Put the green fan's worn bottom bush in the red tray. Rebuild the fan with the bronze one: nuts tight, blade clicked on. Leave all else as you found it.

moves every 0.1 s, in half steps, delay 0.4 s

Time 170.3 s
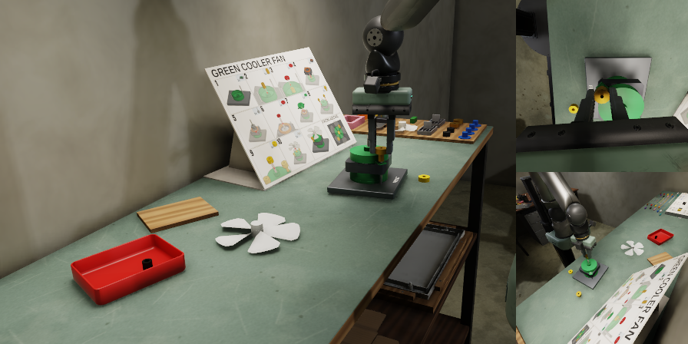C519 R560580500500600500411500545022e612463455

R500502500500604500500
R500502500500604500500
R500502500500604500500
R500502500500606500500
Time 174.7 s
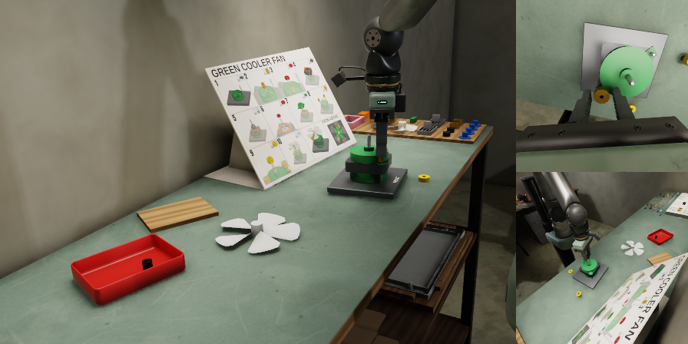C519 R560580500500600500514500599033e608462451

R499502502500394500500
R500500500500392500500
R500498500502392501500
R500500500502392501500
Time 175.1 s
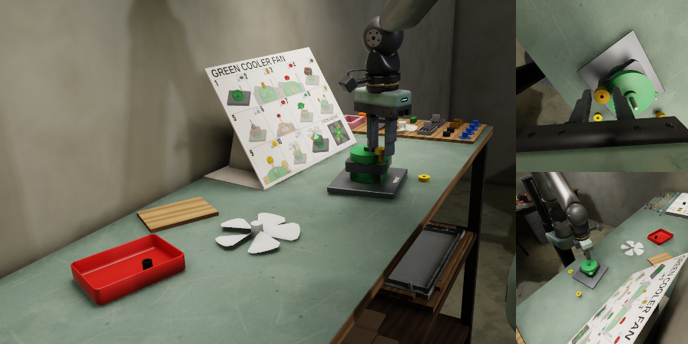C519 R560580500500600500436500577033e611462453

R500500500500392500500e521508518
R500500500498402499500
R500500500500440500500
R498500499500480500500
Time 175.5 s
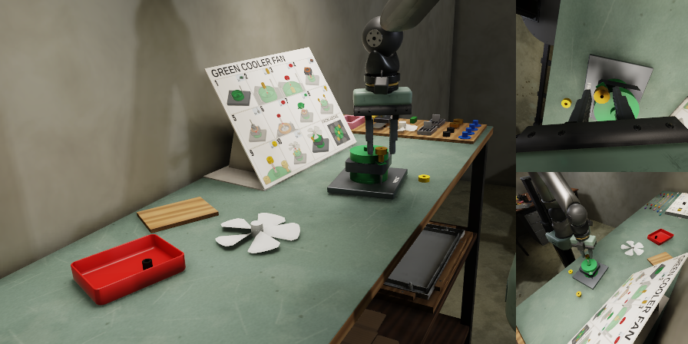C519 R560580500500600500400500506033e613463456

hold
hold
R500500500500500500467
hold
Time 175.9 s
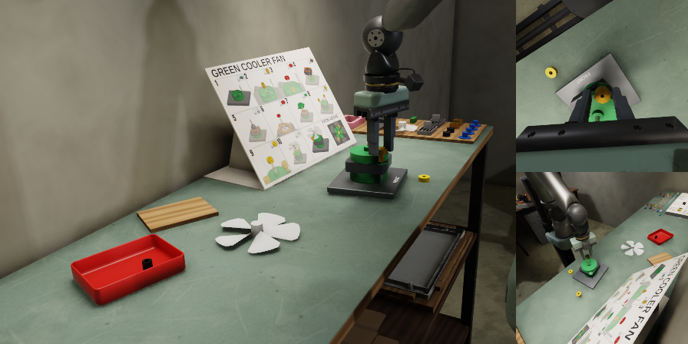C519 R560580500500600500418500443033e617464459

hold
R500502500
R500502500500508500500
R500502500500546500500
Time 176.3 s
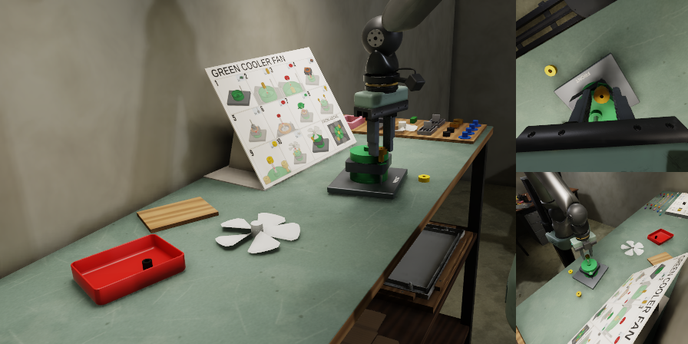C519 R560580500500600500419500441024e617464459

R500502500500586500500
R500502500500604500500
R500502500500608500500
R500502500500610500500
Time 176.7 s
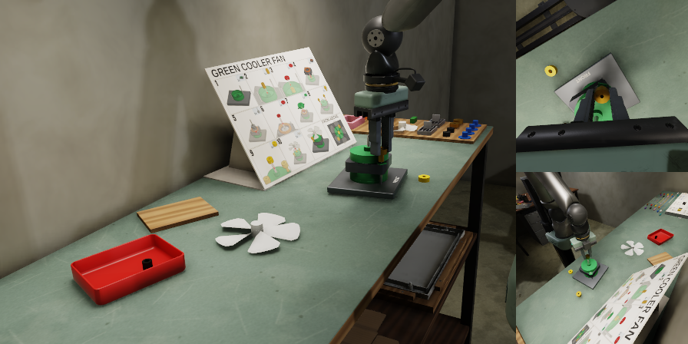C519 R560580500500600500418500443023e617464459

R500502500500608500500
R500502500500608500500
R500502500500608500500
R500502500500608500500
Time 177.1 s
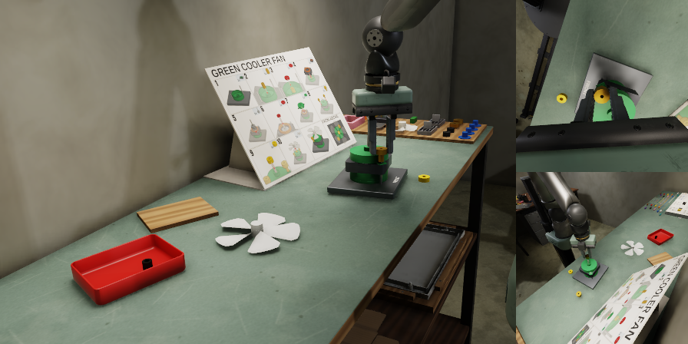C519 R560580500500600500401500512023e613463456

R500502500500608500500
R500502500500608500500
R500502500500606500500
R500502500500606500500
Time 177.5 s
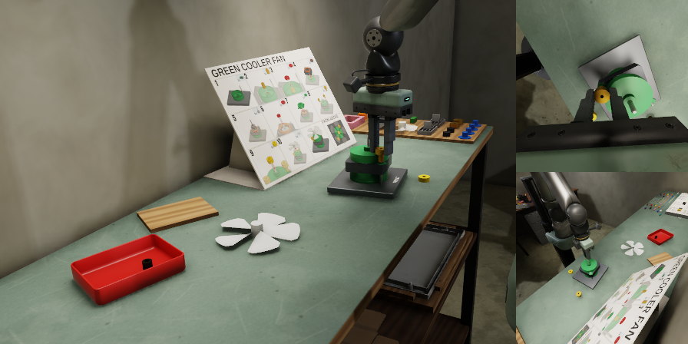C519 R560580500500600500442500581023e610463453

R500502500500608500500
R500502500500608500500
R500502500500608500500
R500502500500608500500
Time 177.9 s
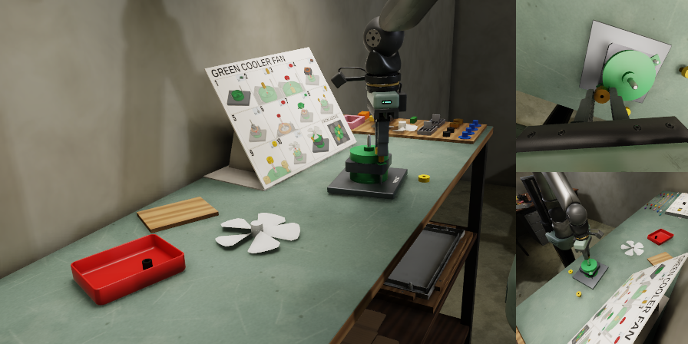C519 R560580500500600500520500598023e608462451

R499502502500608500500
R499502502500608500500
R500502500500608500500
R500502500500608500500
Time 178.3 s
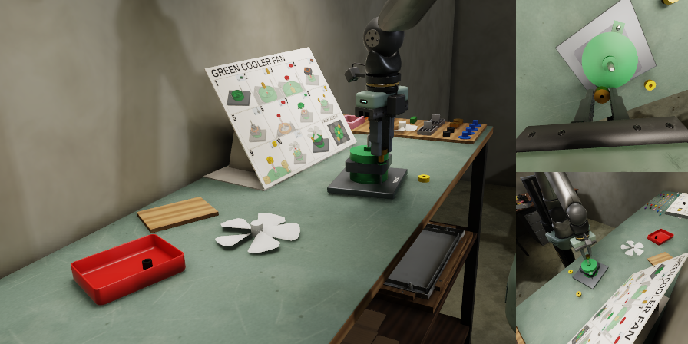C519 R560580500500600500585500552023e606462448

R500502500500608500500e496500499
R500502500500606500500
R500502500500606500500
R500502500500608500500
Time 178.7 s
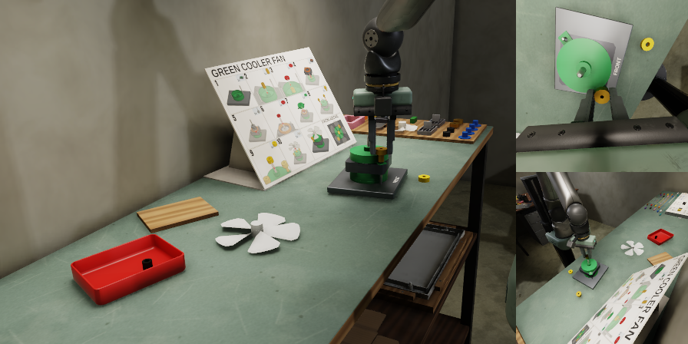C519 R560580500500600500596500473022e603462447

R499502502500608500500
R499502502500608500500
R499502502500600500500
R499502502500562500500
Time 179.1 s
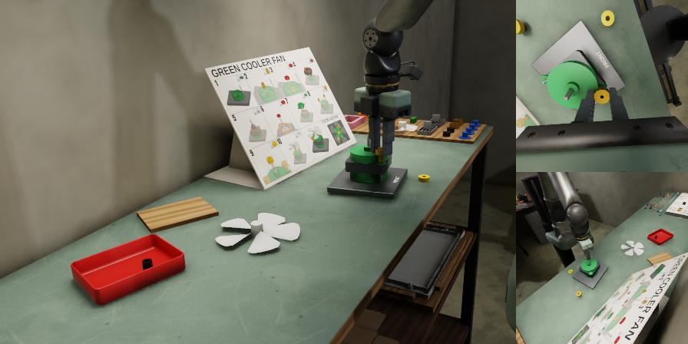C519 R560580500500600500546500411022e602462446

R499502502500522500500
hold
hold
R500500500500500500500
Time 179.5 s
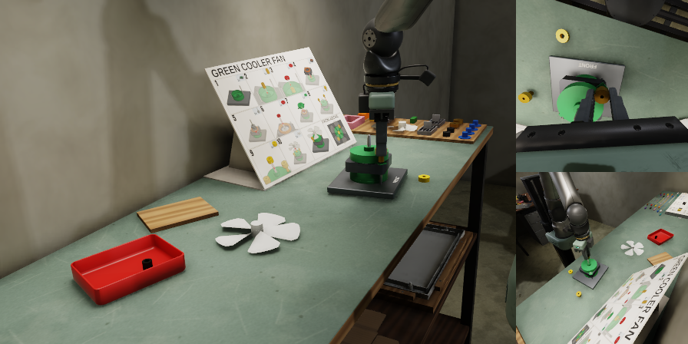C519 R560580500500600500468500405022e599462444

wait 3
R500500500500452500511
R500500500500406500500
R500502500500394500500
R500500500500394500500
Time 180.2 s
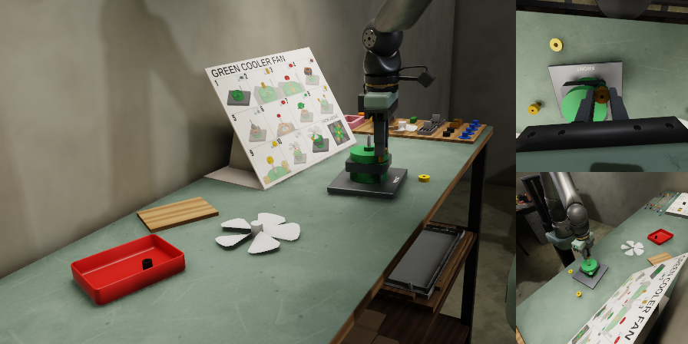C519 R560580500500600500458500409022e599462444

R500500500499392502500
R502500501499392502500
R500500503500392500500
R500500500500392500500
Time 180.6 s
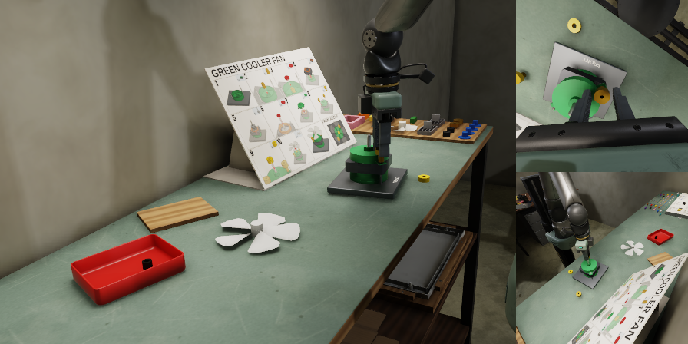C519 R560581500500600500512500401033e600462445

R500500500500394500500
R500500500500394500500
R500500500500392500500
R500500500500392500500
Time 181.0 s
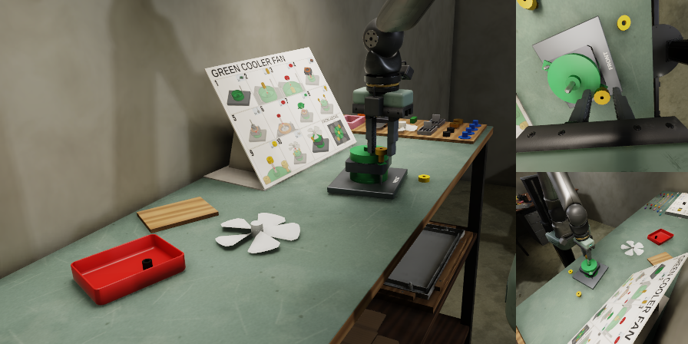C519 R560581500500600500581500442033e603462447

R500500500500394500500
R500500500500392500500
R500500500500392500500
R500500500500394500500
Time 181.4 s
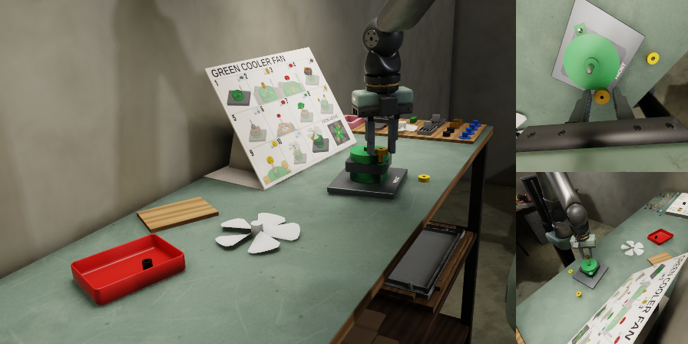C519 R560581500500600500598500520033e604462448

R500500500500392500500e515502514
R500500500500392500500
R500500500500392500500
R498500499500394500500
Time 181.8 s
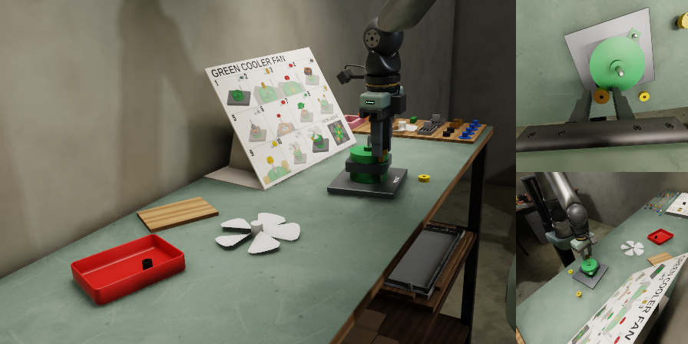C519 R560580500500600500552500585033e606462450

R500500500500394500500
R500502500500392500500
R500502500500392500500
R500500500500392500500
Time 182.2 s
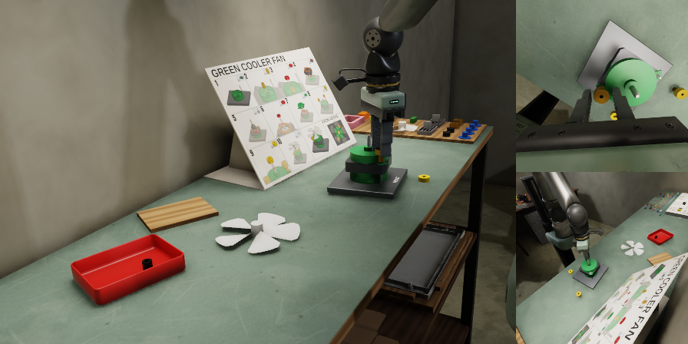C519 R560580500500600500473500596033e609463452

R500498500500394500500
R500500500500394500500
R500500500499392502500
R500500500499400502500
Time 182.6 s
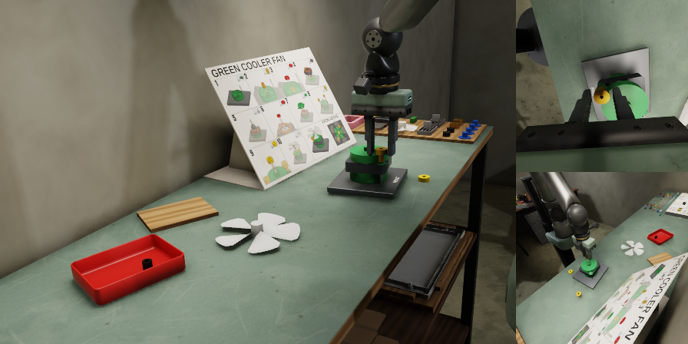C519 R560581500500600500411500545033e611463455

R502500501500438500500e516504512
R500500500500480500500
hold
hold
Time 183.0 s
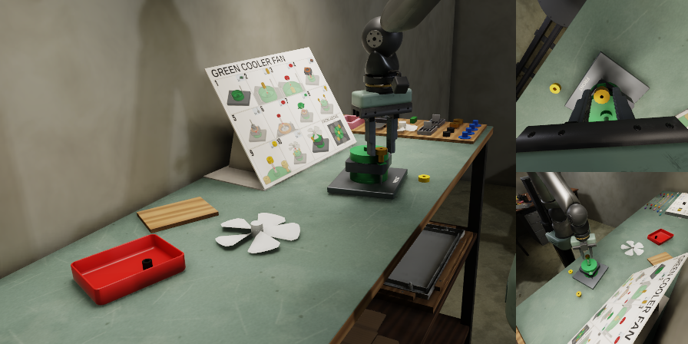C519 R560580500500600500406500466033e615464457

R500500500500500500467
hold
hold
hold
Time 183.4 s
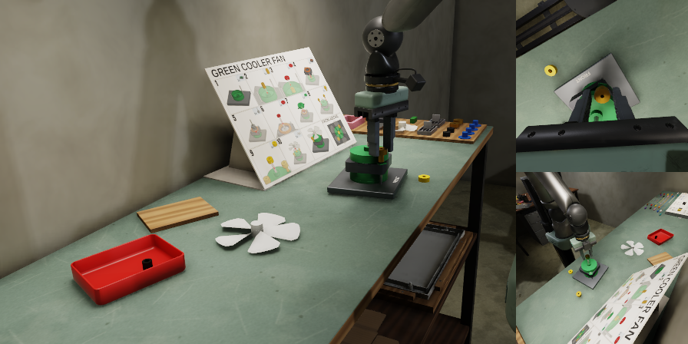C519 R560580500500600500419500441033e617464459

R500500500500508500500
R500502500500546500500
R500502500500586500500
R500502500500604500500
R500502500500608500500
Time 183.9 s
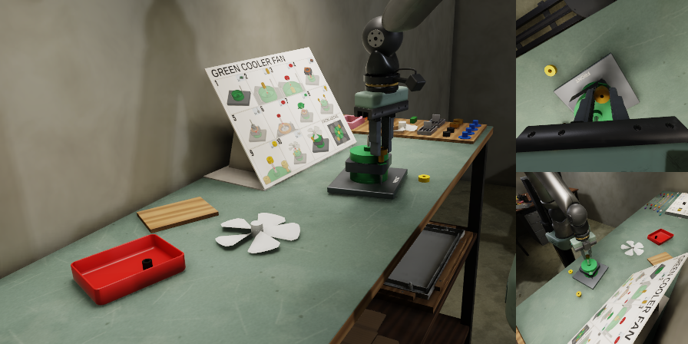C519 R560580500500600500419500441023e617464459

R500502500500608500500
R500502500500608500500
R500502500500608500500
R500502500500608500500
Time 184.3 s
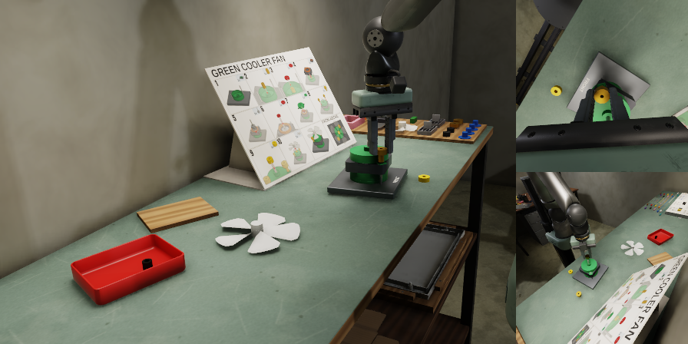C519 R560580500500600500400500492023e614463456

R500502500500606500500
R500502500500608500500
R500502500500608500500
R500502500500608500500
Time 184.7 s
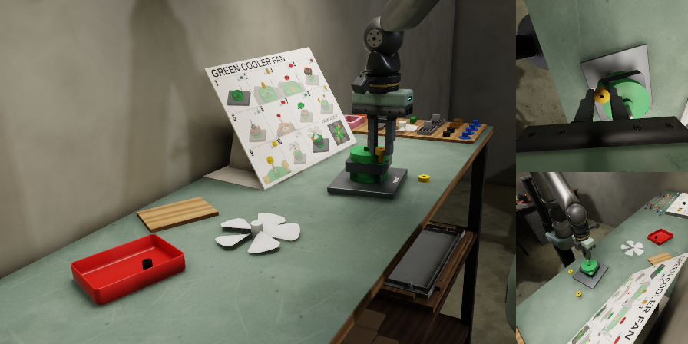C519 R560580500500600500427500568023e611463453

R500502500500606500500
R500502500500606500500
R500502500500608500500
R500502500500608500500
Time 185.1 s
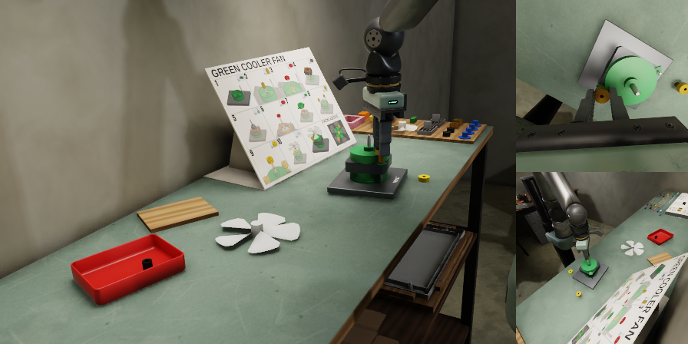C519 R560580500500600500500500600023e608462451

R500502500500608500500
R499502502500608500500
R499500502500608500500
R499500502500608500500
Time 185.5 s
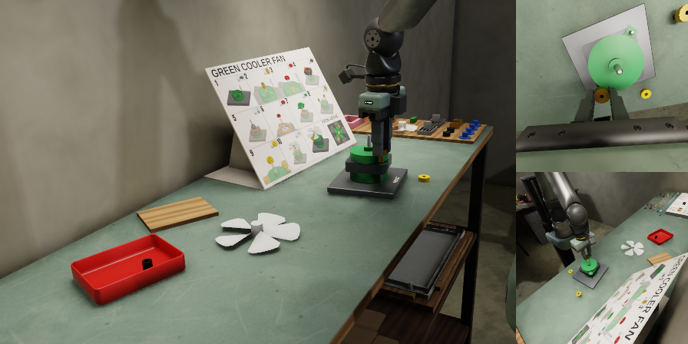C519 R560581500500600500573500568023e606462449

R499500502500606500500
R499502502500606500500
R499502502500606500500e496500499
R499500502500608500500
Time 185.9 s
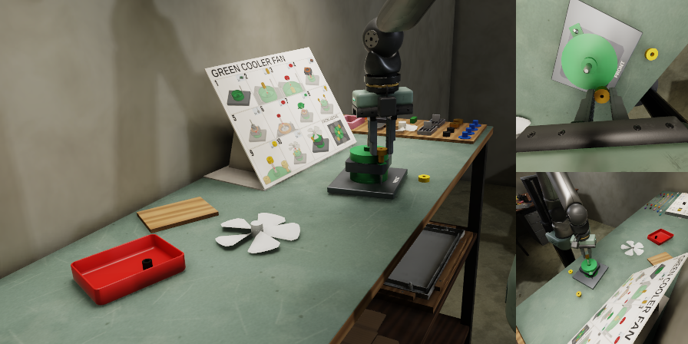C519 R560581500500600500600500493022e603462447

R500502500500608500500
R500502500500608500500
R500502500500608500500
R500500500500600500500
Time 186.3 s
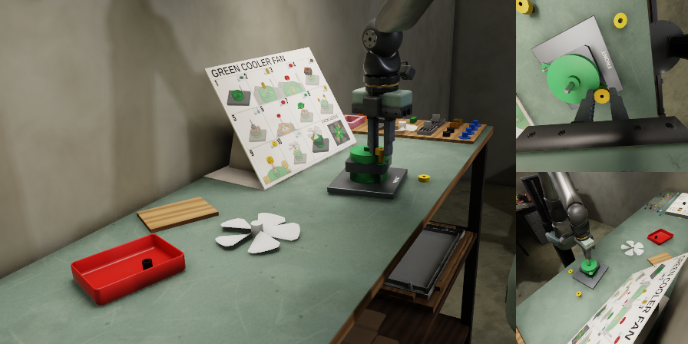C519 R560581500500600500563500423022e602462446

R500500500500562500500
hold
hold
hold
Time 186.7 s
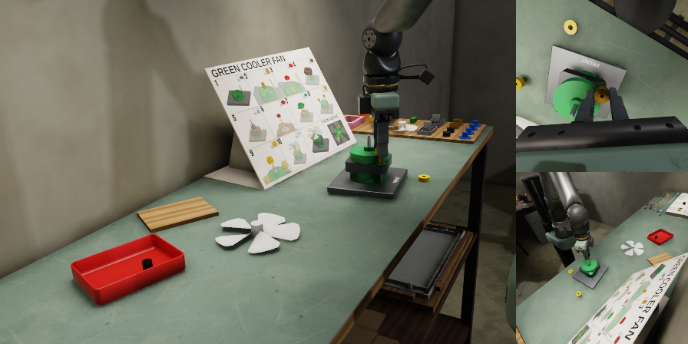C519 R560581500500600500485500401022e600462444

R500500500500454500511
R500500500500408500500
R503500500500394500500
R503500500500394500500
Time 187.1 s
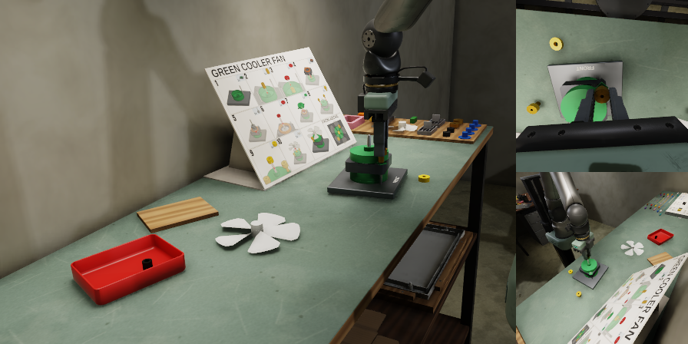C519 R560581500500600500459500409022e599463444

R500500500500392500500
R499500502500392500500
R500500500500392500500
R500500500499392502500
